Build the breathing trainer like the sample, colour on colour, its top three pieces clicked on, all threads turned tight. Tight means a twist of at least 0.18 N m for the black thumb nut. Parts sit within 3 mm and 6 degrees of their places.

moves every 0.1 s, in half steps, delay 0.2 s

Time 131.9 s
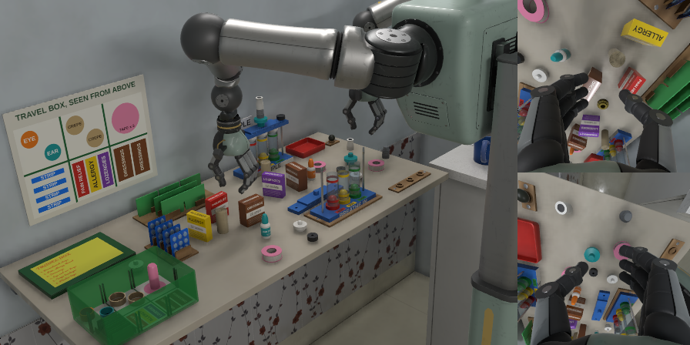C525 R570685707501600500590499456047t500467645i523531646m500531647r477531646e632574710 L469679622500600500403500524047t500533645i523469646m500468647r477469647e472572556

R474546410500496497500 L415510426501436498500e496512448
R483536431e448524487 L417508427500440497500
R490526453 L416506432500444500500
R496512478497500500500 L418508433500456500500e498526472
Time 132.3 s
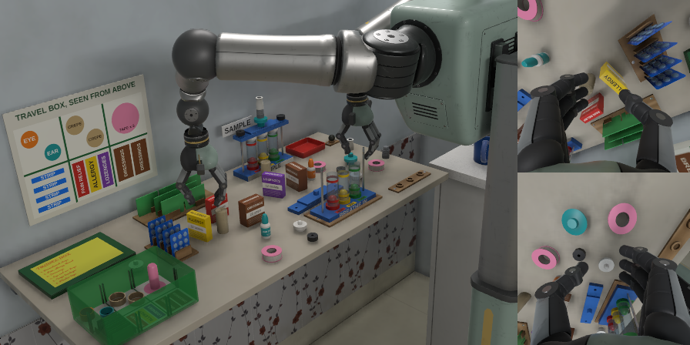C525 R563695687503600500591497458047t500467645i523531646m500531647r477531646e619581708 L449682606503600501403503476047t500533645i523469646m500468647r477469647e471575544

R502502494 L419510431500472500500e500532480
L419516431500486500500e498524493
L421522432
L430530444
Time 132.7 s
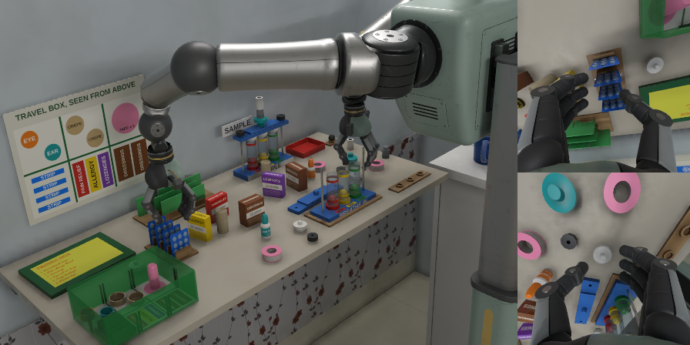C525 R562697684503600498591497458047t500467645i523531646m500531647r477531646e617582707 L432685593503600502411504454047t500533645i523469646m500468647r477469647e471580538

L445540453499500502500e500544527
L462538467
L476530478
L489514487
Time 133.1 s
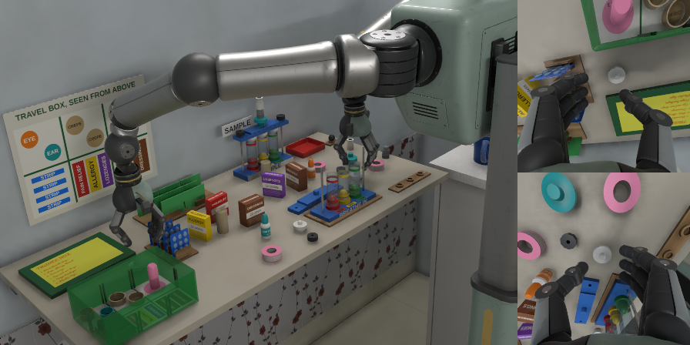C525 R562697684503600498591497458047t500467645i523531646m500531647r477531646e617582707 L418692581504600502412504453047t500533645i523469646m500468647r477469647e471588542

hold
hold
hold
hold
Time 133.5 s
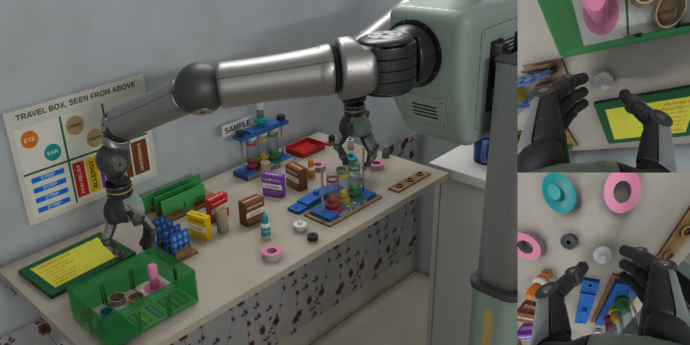C525 R562697685503600498591497458047t500467645i523531646m500531647r477531646e617582707 L415696579503600502412504453047t500533645i523469646m500468647r477469647e471589543

hold
R504500501 L503498502
R506500502 L506498505
R506500502
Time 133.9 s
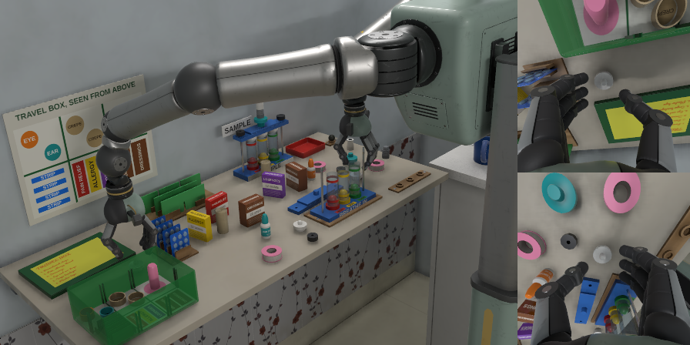C525 R562697685503600498591497458047t500467645i523531646m500531647r477531646e617582707 L415696579503600502412504453047t500533645i523469646m500468647r477469647e471589543

hold
hold
R502500501
R499504502
R497512500
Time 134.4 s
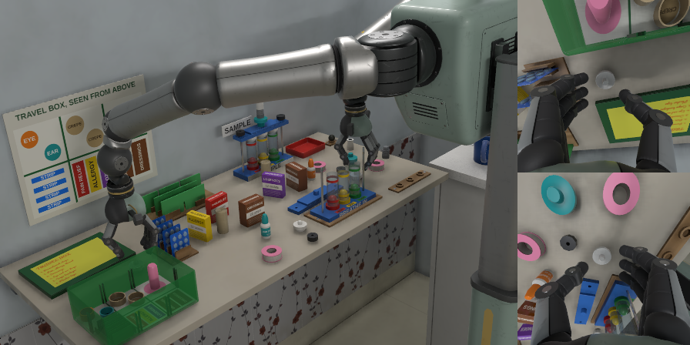C525 R563697685503600498591497458047t500467645i523531646m500531647r477531646e617582707 L415696580503600502412504453047t500533645i523469646m500468647r477469647e471589543

R498522499
R501530498
R502530501
R503528500
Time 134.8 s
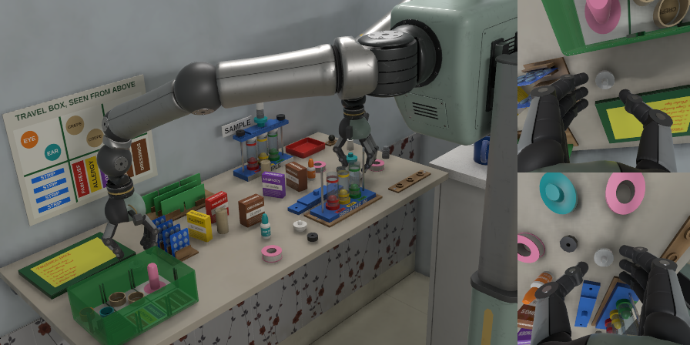C525 R562702685503600498591496458047t500467645i523531646m500531647r477531646e616585707 L415696580503600502412504453047t500533645i523469646m500468647r477469647e471589543

R503522500
R503516500
hold
hold
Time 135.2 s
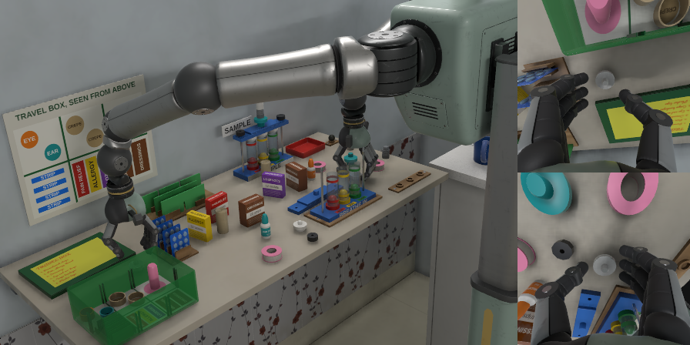C525 R562707685503600498591496458047t500467645i523531646m500531647r477531646e615589706 L415696580503600502412504453047t500533645i523469646m500468647r477469647e471589543

R503500500
hold
Rt500501500i500499500m500498499r500499500
Rt500505500i500495500m500494499r500495500
Rt500508500i500492500m500491500r500492500
Rt500510500i500490500m500491500r500490500
Rt500503499i500499500m500499500r500499500
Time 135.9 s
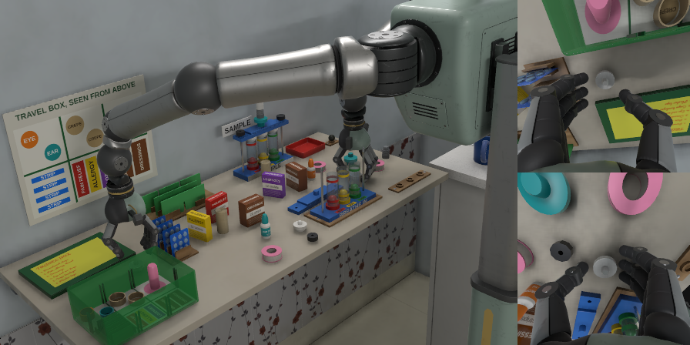C525 R562707685503600498591497458039t500470645i523527646m500527646r477527646e615589706 L415696580503600502412504453047t500533645i523469646m500468647r477469647e471589543

Rt500506498i500498499m500498499r500498499
Rt500510497i500498499m500495498r500498499
Rt500509498
Ri500497500m500493499r500497500 L503492500
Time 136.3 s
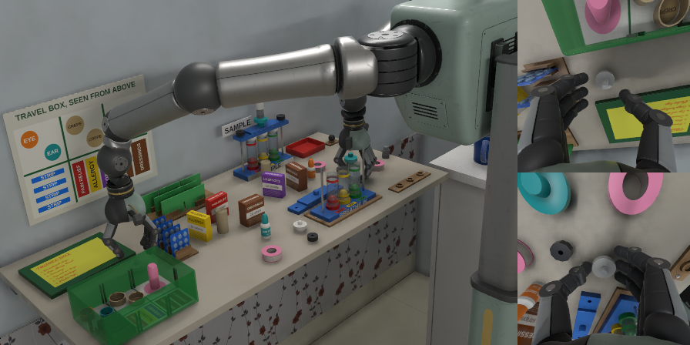C525 R562707685503600498591497458032t500475644i523524646m500525646r477524646e615589706 L415696580503600502412504453047t500533645i523469646m500468647r477469647e471589543

Ri500497500m500491499r500497500 L504474498499502502500
R503496500t500506499m500490498 L504454495498506503500
R502478497t500506499i500498500m500489498r500498500 L502438494498508503500
R502454494t500507499i500498500r500498500 L503434492498508503500
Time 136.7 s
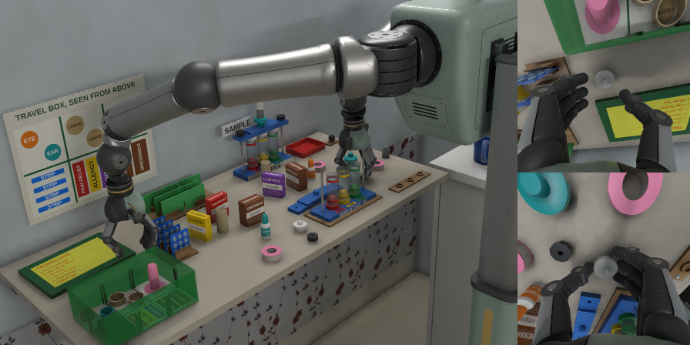C525 R562707685503600498591496458031t500477644i523520645m500526647r477520645e615589706 L415691579502600501411502455047t500533645i523469646m500468647r477469647e471586541

R502428484502504501500t500508498m500488497 L504442495500508503500
R500408473501506498500i500498500r500498500 L502456497500506503500
R497402463500506500500e498442496 L502478497
R497400460500508500500e493440493
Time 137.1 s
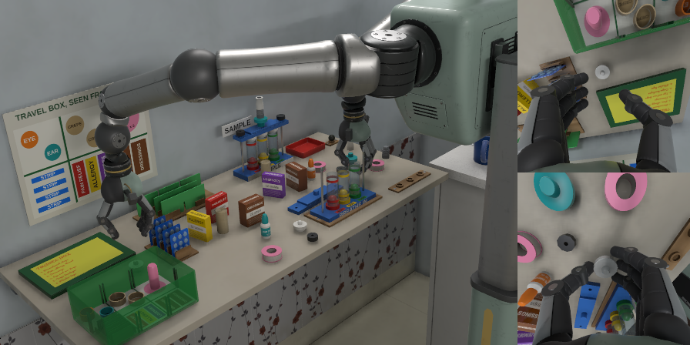C525 R561696683503600499590497457031t500477644i523518645m500526647r477518645e617581707 L415680578500600501408500460047t500533645i523469646m500468647r477469647e471580536

R497402456498510499500e494444491 L503498500
R495408452498510499500
R495424435498514499500
R492446420500518500500e457454474
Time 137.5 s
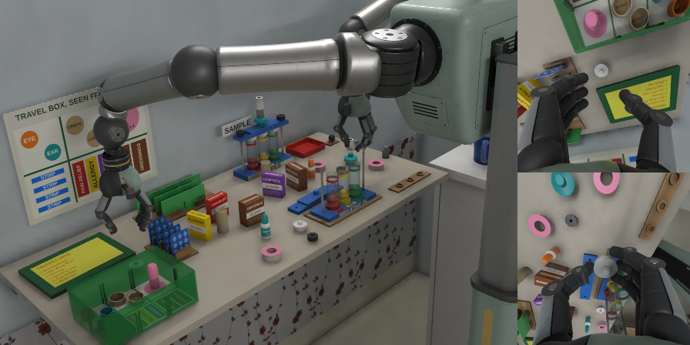C525 R560674673502600499587497451030t500477644i523517645m500526647r477517645e616568705 L415679578500600501408500461047t500533645i523469646m500468647r477469647e471580536

R491484417500518500500e442470468
R490516426498516499500
R493532448498512499500
R498532472
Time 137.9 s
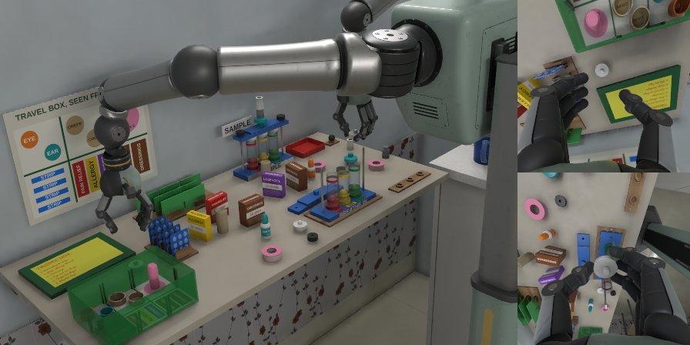C525 R557666657502600499580497440030t500477644i523517645m500526647r477517645e605563700 L415678578500600501408500461047t500533645i523469646m500468647r477469647e471580536

R504520488500502500500
R505506496t500508498i500499500m500487497r500499500
R503498500499500502500
R503498500
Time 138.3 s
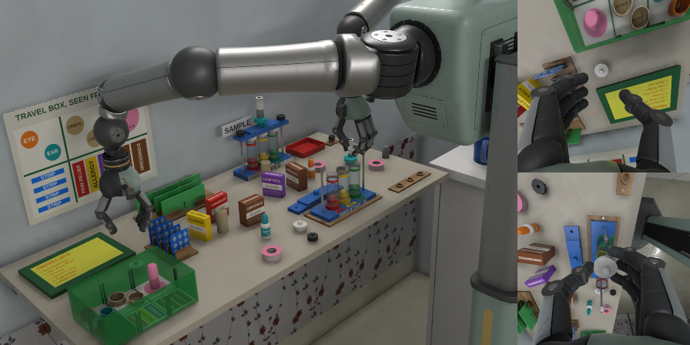C525 R556672651503600498577496437030t500477644i523517645m500526647r477517645e601567698 L415678578500600501408500461047t500533645i523469646m500468647r477469647e471580536

hold
hold
hold
hold
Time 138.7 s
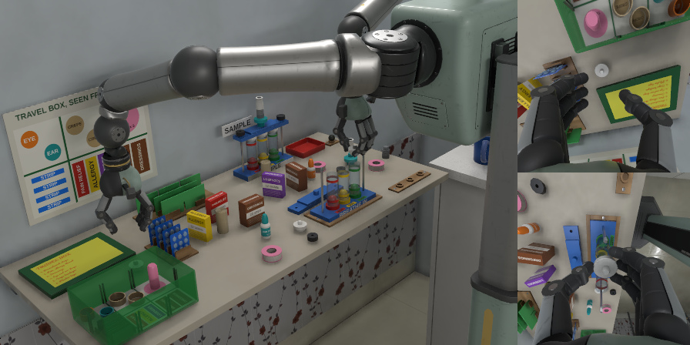C525 R556671651503600498577497437030t500477645i523516645m500526647r477516645e602567699 L415679578500600501408500461047t500533645i523469646m500468647r477469647e471580536

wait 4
R503500500
R502504501498500496500
R502508501
R502510501
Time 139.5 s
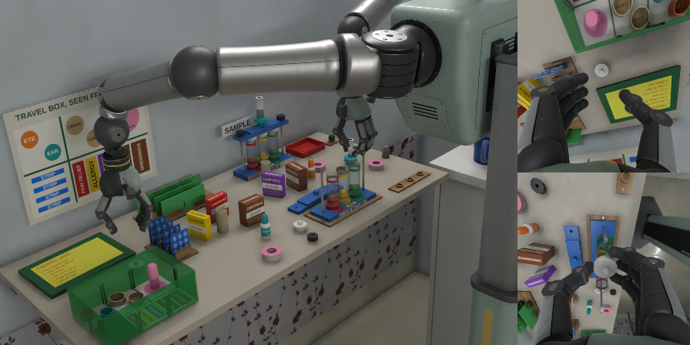C525 R556672651504600497577495437030t500477645i523516645m500526647r477516645e601567698 L415678578500600501408500461047t500533645i523469646m500468647r477469647e471580536

R503510500498500499500
R503510500t500509498m500486496
R503510500
R503510500
